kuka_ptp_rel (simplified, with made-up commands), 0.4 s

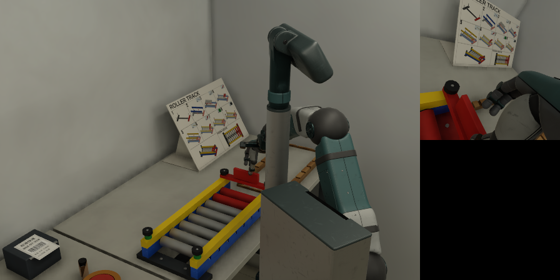R joints -78 29 91 15 17, 176 657 146, -14 19 -97, 43 90 11, 40, tips 15 19 124, 24 75 125, 6 74 126. Torso joints 499. Base. Camera -663 -655 955, 42 81 -41, 88 -47 -2

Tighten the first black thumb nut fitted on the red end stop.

PTP_REL {A1 -2.55, A2 5.01, A3 -10.61, A4 7.15, A5 -14.24}
